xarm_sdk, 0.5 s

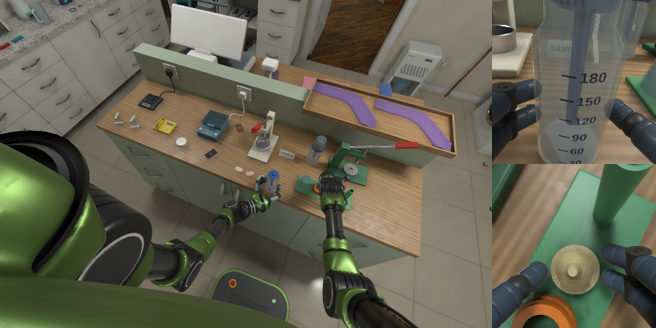R 629 -196 41, 23 -40 -89, -87 -49 0, 42, tips 0 -30 146, 12 29 146, -12 29 147. L 565 75 48, 97 -18 -19, -18 -98 0, 50, tips 0 33 144, 12 -34 146, -12 -34 146. Base. Camera 98 24 948, 50 19 -85, 35 -94 0
right.set_servo_cartesian([628.7, -196.1, 40.8, -179.7, -27.6, -60.6])
right.set_gripper_position(280)
right.move_thumb(0.0, -29.8, 145.6)
right.move_index(11.5, 29.1, 146.2)
right.move_middle(-11.5, 28.8, 146.7)
left.set_servo_cartesian([564.8, 74.5, 47.7, 179.0, -79.0, -9.3])
left.set_gripper_position(338)
left.move_thumb(0.0, 33.3, 144.4)
left.move_index(11.5, -33.6, 146.0)
left.move_middle(-11.5, -34.1, 146.1)
base.move(0.0, 0.0, 0.0)

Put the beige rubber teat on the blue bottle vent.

right.set_servo_cartesian([628.7, -196.6, 41.0, -179.8, -28.1, -60.5])
right.set_gripper_position(168)
right.move_thumb(0.0, -20.3, 145.6)
right.move_index(11.5, 21.8, 146.2)
right.move_middle(-11.5, 19.6, 146.7)
left.set_servo_cartesian([564.9, 74.5, 47.9, 179.1, -79.0, -9.5])
left.set_gripper_position(239)
left.move_thumb(0.0, -0.3, 131.6)
left.move_index(11.5, -4.6, 137.1)
left.move_middle(-11.5, -4.1, 137.2)
base.move(0.0, -0.1, 0.0)
